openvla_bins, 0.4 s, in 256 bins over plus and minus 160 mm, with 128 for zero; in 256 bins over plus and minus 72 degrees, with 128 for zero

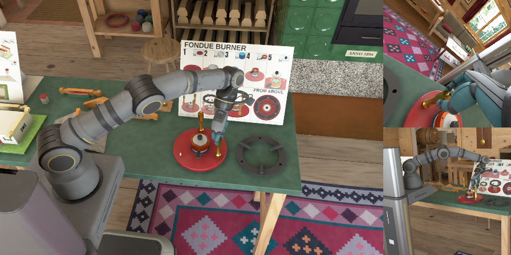R 93 42 1076, 3 67 74, -47 66 -58, 9, tips 13 24 104, 13 54 105, 6 37 53. Base. Camera 936, -3 -67 -74

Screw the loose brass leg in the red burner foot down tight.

128 128 128 126 85 81 35 127 122 129 128 133 129 128 128 129 128 128 128
